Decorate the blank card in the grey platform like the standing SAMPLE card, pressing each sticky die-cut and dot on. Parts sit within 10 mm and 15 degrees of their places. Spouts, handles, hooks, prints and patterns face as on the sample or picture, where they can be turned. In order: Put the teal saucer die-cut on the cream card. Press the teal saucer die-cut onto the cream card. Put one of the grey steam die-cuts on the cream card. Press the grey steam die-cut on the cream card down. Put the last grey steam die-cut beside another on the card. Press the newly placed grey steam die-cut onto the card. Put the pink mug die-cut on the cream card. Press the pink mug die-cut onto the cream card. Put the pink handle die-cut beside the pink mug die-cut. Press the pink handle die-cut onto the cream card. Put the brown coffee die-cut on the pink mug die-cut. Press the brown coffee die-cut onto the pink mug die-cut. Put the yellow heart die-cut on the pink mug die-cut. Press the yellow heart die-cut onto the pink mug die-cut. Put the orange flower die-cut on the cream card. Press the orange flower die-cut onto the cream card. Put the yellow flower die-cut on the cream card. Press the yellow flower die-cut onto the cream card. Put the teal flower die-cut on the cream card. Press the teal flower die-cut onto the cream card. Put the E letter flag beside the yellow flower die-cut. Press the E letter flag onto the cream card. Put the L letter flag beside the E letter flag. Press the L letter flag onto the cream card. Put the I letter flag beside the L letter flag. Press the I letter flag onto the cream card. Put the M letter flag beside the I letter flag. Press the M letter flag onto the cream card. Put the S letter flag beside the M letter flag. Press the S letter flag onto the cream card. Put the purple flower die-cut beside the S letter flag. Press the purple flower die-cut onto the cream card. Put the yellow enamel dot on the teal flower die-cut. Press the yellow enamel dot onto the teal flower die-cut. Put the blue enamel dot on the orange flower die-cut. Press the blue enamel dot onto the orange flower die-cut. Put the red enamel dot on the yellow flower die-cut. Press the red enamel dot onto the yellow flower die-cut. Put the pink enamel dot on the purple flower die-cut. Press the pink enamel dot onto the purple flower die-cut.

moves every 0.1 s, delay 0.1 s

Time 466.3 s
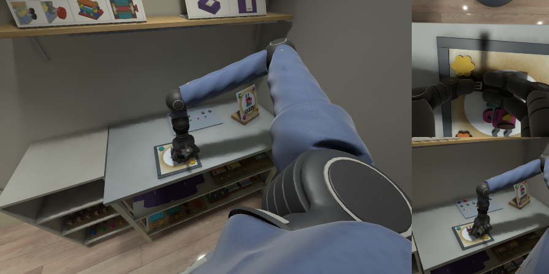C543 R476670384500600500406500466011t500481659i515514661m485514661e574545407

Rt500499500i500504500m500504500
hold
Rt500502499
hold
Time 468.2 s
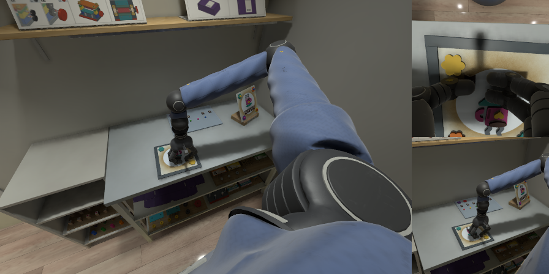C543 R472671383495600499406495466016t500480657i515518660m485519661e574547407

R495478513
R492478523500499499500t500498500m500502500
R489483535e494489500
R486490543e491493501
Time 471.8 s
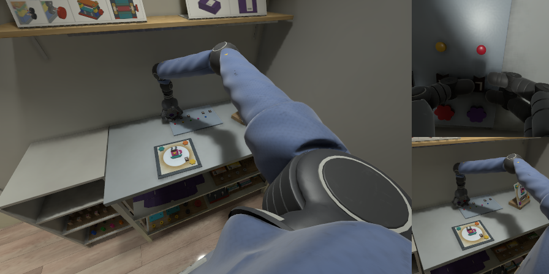C543 R444671475501600500407501462016t500480659i515518660m485518660e523548408

Ri500500501m500495500
Rt500501499i500500499m500499499
Rt500503498i500498498m500499498
Rt500503499i500498499
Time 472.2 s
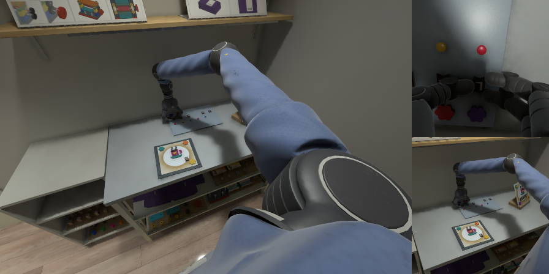C543 R444671475501600500408501462012t500481658i515516659m485515660e524548408

Rt500503499m500498499
Ri500498500
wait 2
R500498498
R500497498i500497499
hold
Rt500503499m500497499
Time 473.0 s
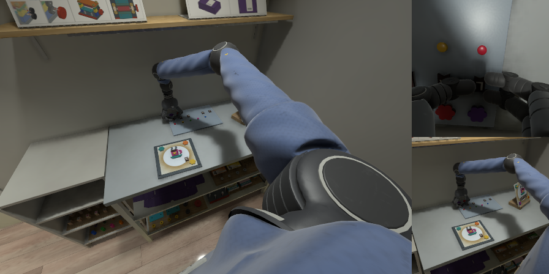C543 R444671475501600500407501462011t500481658i515515660m485515660e524548408

R500497499i500497498
Rt500504498i500496498m500496499
R500497499t500505498
R500496498t500506497i500495498m500495498
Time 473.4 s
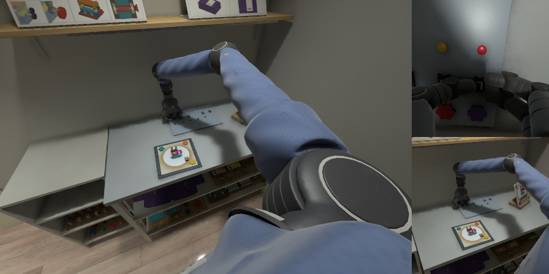C543 R444671475501600500407501462011t500481658i515515660m485515660e524548408

R501496498500498500500
R501496499500496500500t500507496i500494497e493499499
R500496499500495500500m500494497
R499496498500494500500
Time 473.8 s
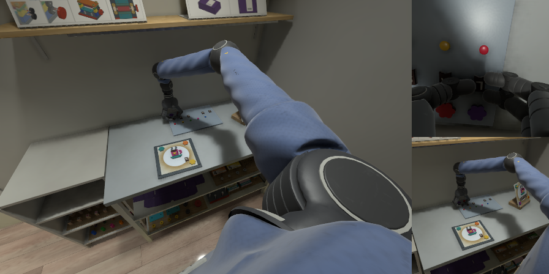C543 R444670475500600500409501458011t500481659i515515660m485514660e524547408

R500497498500494500500
R501496499500496500500
R501496499500498500500
R500496499
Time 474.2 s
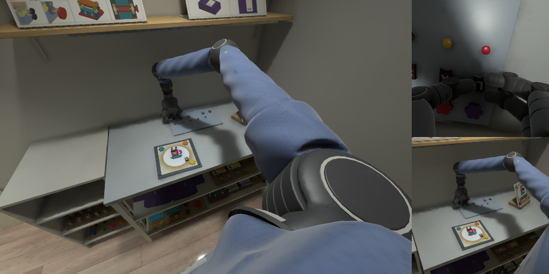C543 R444669475501600500412500452011t500481659i515515660m485514660e523546408

R500497498
hold
hold
R501490496m500496498
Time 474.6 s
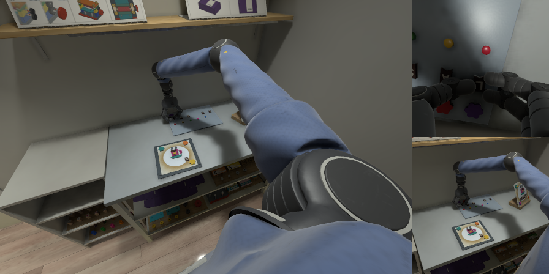C543 R444669475500600500412500452011t500481659i515515660m485514660e523546408

R502481491t500505497i500496498m500497499
R505478481
R508482470500501500500t500504498i500497499m500498500
R511487461500502500500t500503498
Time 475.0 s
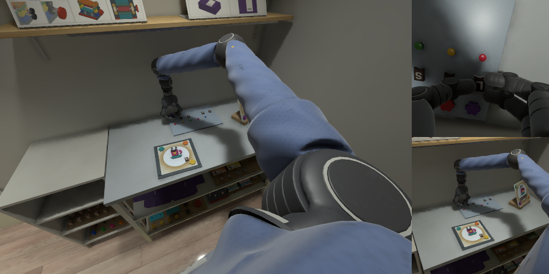C543 R445662470500600501412501452011t500481659i515515660m485515661e529542408

R513493454500503500500m500499500e533493501
R514496450499503500500i500498499
R514498449499502500500t500502499m500498499
R514499449499502500500
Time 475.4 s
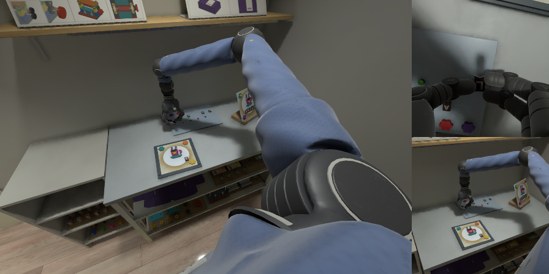C543 R451659450500600501410500455011t500482659i515515660m485515661e544537409

R514499449499502500500
R514499449499502499500e521501499
R514499449499503499500m500499499e519501499
R514498448e518503499
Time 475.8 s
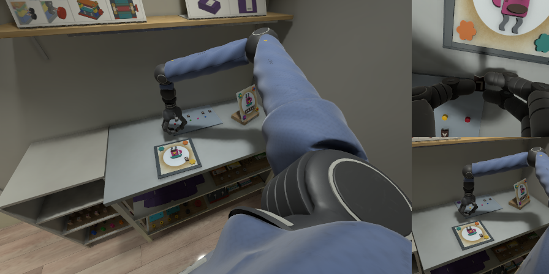C543 R457660429500600502409501458011t500482659i515515660m485515661e556538409

R515499449498502500500e517502498
R514499449498503500500
R514500450499503500500
R514499450499502499500
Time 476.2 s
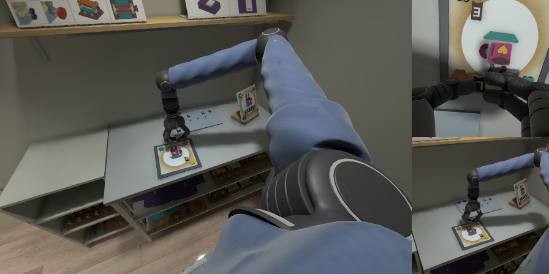C543 R463660407500600501407500462011t500482659i515515660m485515661e565538408

R514501451499502499500e506502499
R512503456499502500500
R510506463499502500500
R507510474
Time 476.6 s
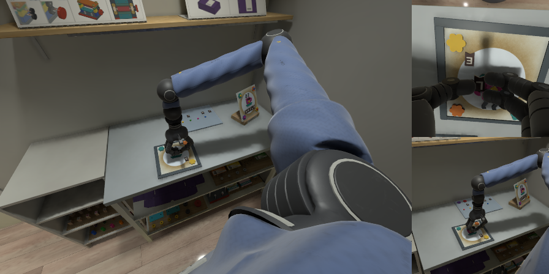C543 R469661388500600501406500465011t500482659i515515660m485515661e568538408

R504513484
R501508492
hold
hold
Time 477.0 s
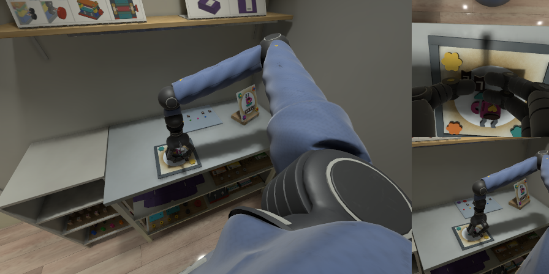C543 R470665382500600500406500466011t500482659i515515660m485515661e567542408

R500498499500501500500
hold
hold
hold
hold
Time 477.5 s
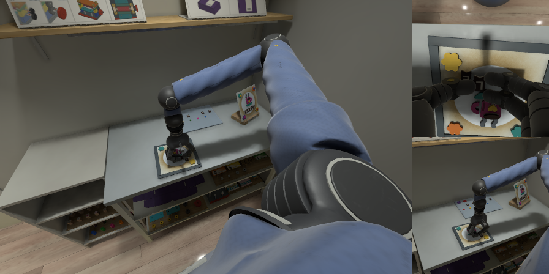C543 R470665382500600500406500466011t500482659i515515660m485515661e567542408

R500503499
R499507499
R499508499
R499507499
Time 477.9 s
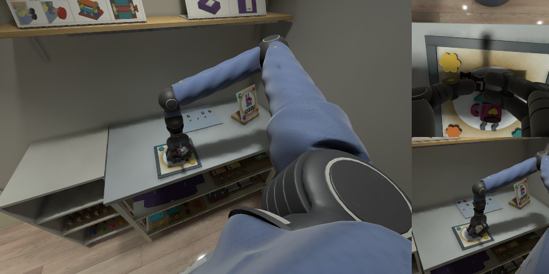C543 R470667382500600500406500466011t500482659i515515660m485515661e567543408

R500505498
R500503498t500501499i500499499
Rt500501500i500499500m500499500
Rt500499500i500501500m500501500
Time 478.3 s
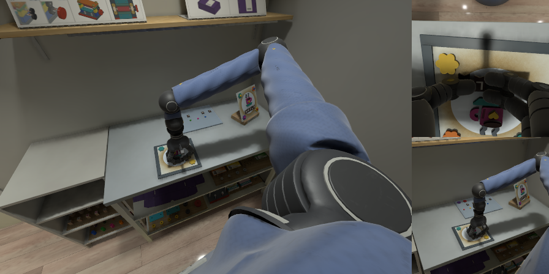C543 R470670382500600500406500466011t500482658i515515660m485515661e566544409

Rt500497501i500502500m500502500
Ri500503500m500503500
Rt500497501
hold
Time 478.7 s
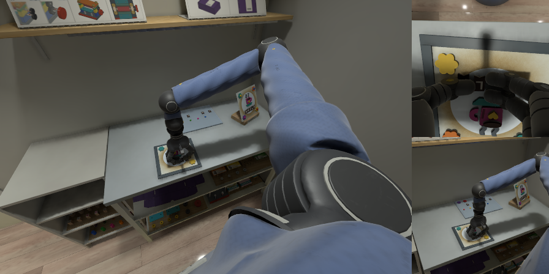C543 R470670382500600500406500466014t500481658i515517660m485517661e566544409

Rt500497501
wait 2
Rt500497502
R500497499
R500492499e502496499
R497491497499500501500e503494499
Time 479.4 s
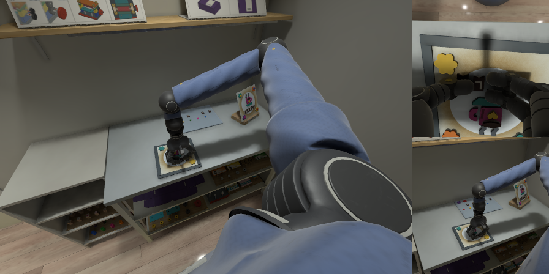C543 R470669382500600500406500466018t500478659i515518660m485518661e566544409

R490494495499500504500t500502500m500501500e505501499
R489499495499500504500t500503499m500501499e506506500
R494503497e505506501
R498505499500500501500e502504500
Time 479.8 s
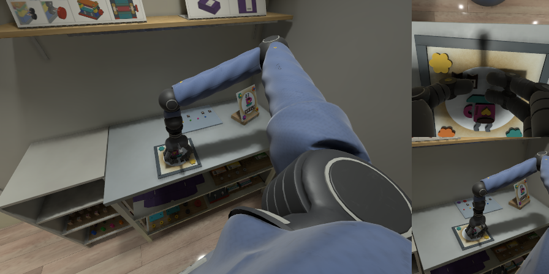C543 R467668381497600499406496466018t500478659i515518660m485518661e567544408

R500506499
R500504498
Rt500500501
Rt500500502
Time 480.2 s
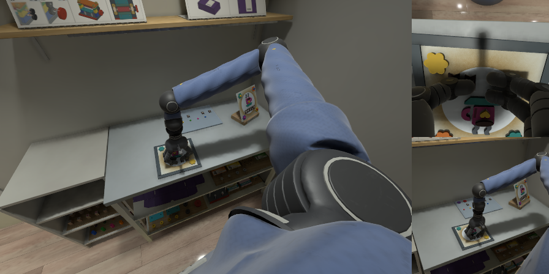C543 R466670381496600499406496466016t500480657i515518660m485519660e566545409

hold
hold
R501492501t500499503
R502482505t500496503i500503500m500502500
R506477516t500497501
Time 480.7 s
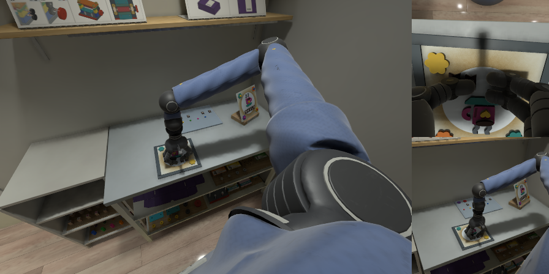C543 R467669382496600499406496466016t500480659i515518660m485519660e567544408

R511477527t500498499m500502500
R515484538e525494494
R517491547500499499500t500500499e524496495
R518496551e520500495
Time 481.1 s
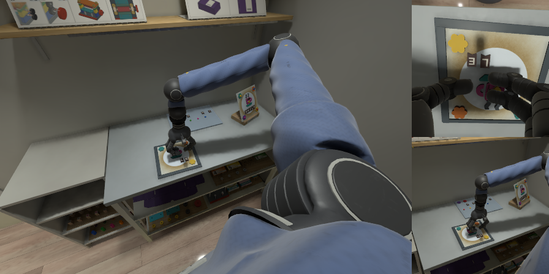C543 R471661393496600499406495466021t500477659i515521660m485521660e576541406

R519499550e518501495
R519499550501500499500
R518497550
R518498550
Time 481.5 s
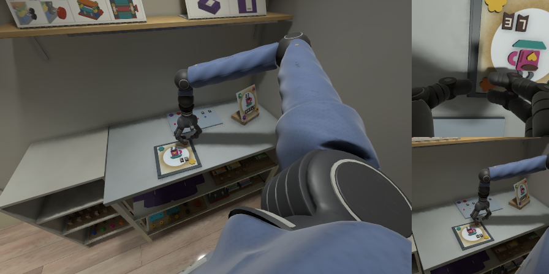C543 R479660416497600498406496465021t500477659i515521660m485521660e584540404

R518498550501499499500e504499499
R519498551e500498500
R518498550e497501501
R519499550502500499500e494503502
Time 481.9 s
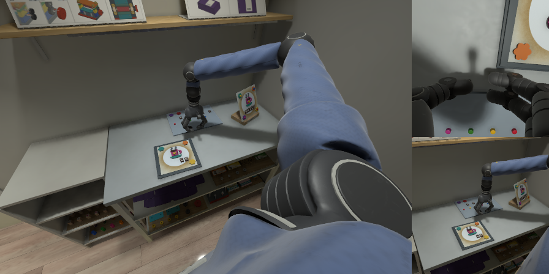C543 R487660439497600498407497464021t500477659i515521660m485521660e586540403

R519499550e490501503
R518498550502499499500
R518498550
R519498550
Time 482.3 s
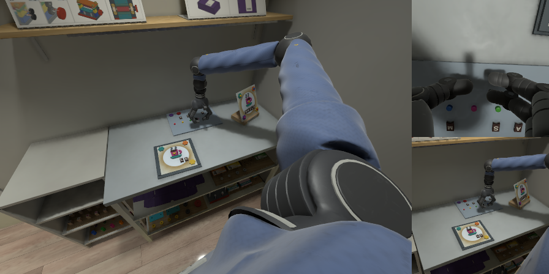C543 R495660461498600499407498464021t500477659i515521660m485521660e583540404

R518498550e477502506
R518498550e471502507
R518499550502499499500
R515502544
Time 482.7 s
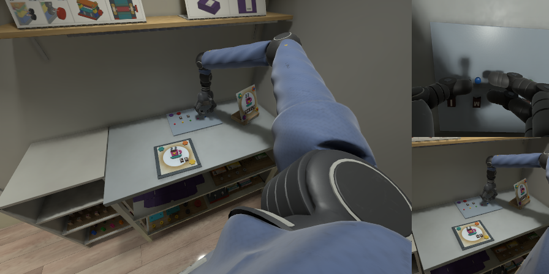C543 R504660484499600498407498463021t500477659i515521660m485521660e575541406

R513506537
R509510525
R505513514502500499500
R501508506
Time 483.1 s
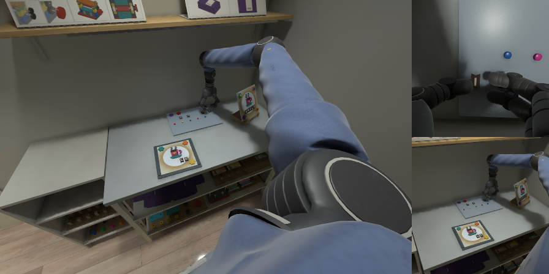C543 R510663500499600499407499462021t500477659i515521660m485521660e563544408

R501501500501500499500
hold
hold
R499503498
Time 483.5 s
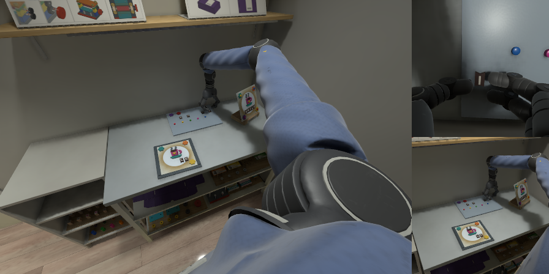C543 R511666502500600500407500462021t500477659i515521660m485521660e561546409

R499508498
R499510498
R500508498
R500505498
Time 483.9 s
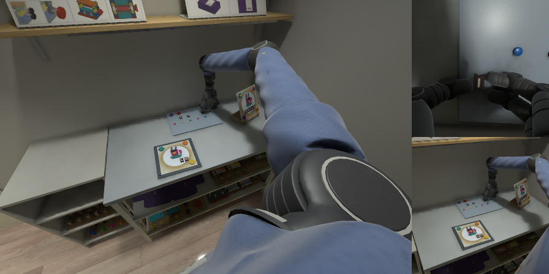C543 R510669502500600500407500462021t500477659i515521660m485521660e560548409

R500502498
hold
hold
Rt500504500i500496500m500496500
Rt500505500i500495500m500495500
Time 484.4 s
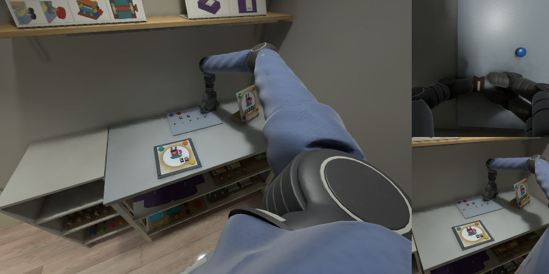C543 R510671502500600500407500462021t500477659i515521660m485521660e560549409

Rt500505500i500495500m500495500
Rt500499500i500495500m500495500
Ri500499500m500495500
R500499498t500502499i500498499m500499499
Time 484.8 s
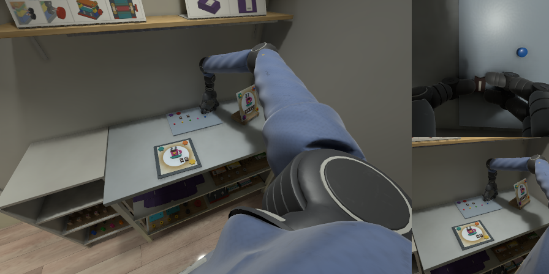C543 R510671502500600500407500462013t500481659i515516661m485516660e560549409

Rt500504498
Rt500505498i500498499m500499499
hold
R500498498i500497499
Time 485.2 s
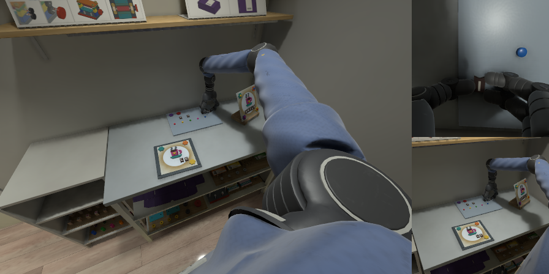C543 R510671502500600500407500462012t500481658i515516660m485515660e560549409

R500497498
hold
Rm500498499
R500497498
hold
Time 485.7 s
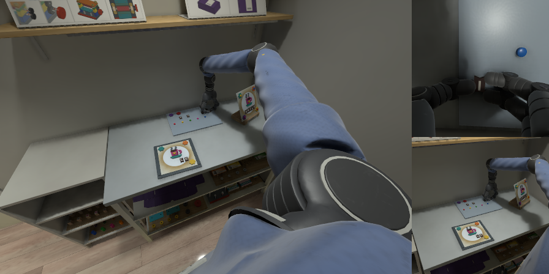C543 R510671502500600500407500462011t500481658i515515660m485515660e560549409

Ri500497499m500497499
R500497498500499500500t500504499
hold
R500496499500498500500t500505498i500496498m500496498
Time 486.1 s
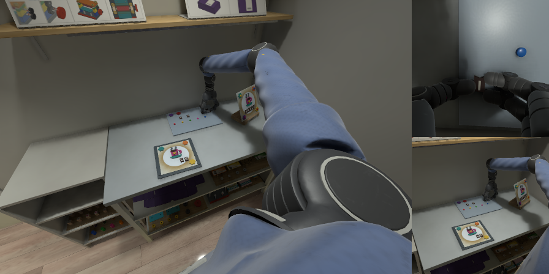C543 R510671502500600500408500462011t500481659i515515660m485515660e560549409

R500496499500496500500
R500496498500495500500t500506496i500494497m500495497
R500496498500494500500
R500497498500494500500t500508496i500494497m500494497
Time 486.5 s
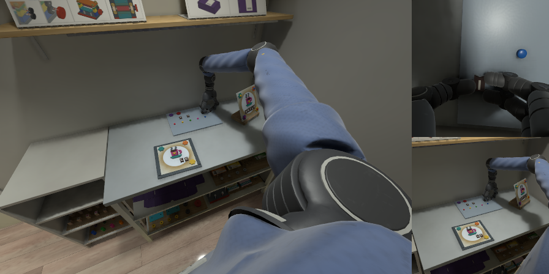C543 R510670502500600500410500457011t500482659i515515660m485515660e560548409

R500497498500496500500
R500496498500498500500
hold
hold
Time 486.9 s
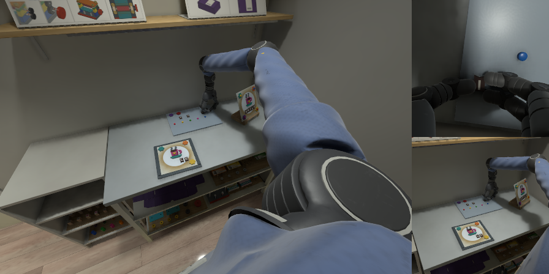C543 R510669502500600500412500452011t500482659i515514660m485514660e560547409

hold
R499488494t500506496i500495498m500495498e496494500
R497479489t500505497i500496499m500496499e504489499
R492476478t500504497i500497499m500497499e515489497
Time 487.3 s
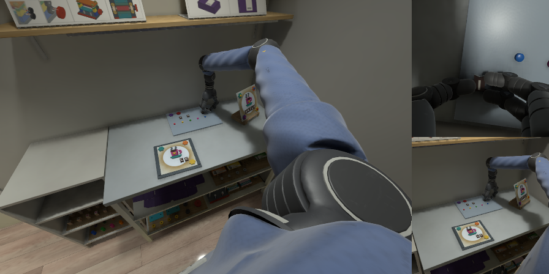C543 R510666501500600500413500451011t500482659i515514660m485514660e561546408

R489481467500501500500t500504498e521492496
R484488457500502500500t500503498m500498499e521494496
R482493451i500498499
R481498447499502500500
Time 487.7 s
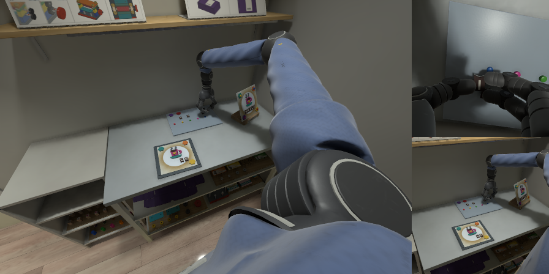C543 R504660486500600501412501453011t500482659i515514661m485515661e572540407

R480498447499502500500
R480499446499502500500e509501498
R479498446499502500500t500502499e508500498
R480498446499502500500e505503499
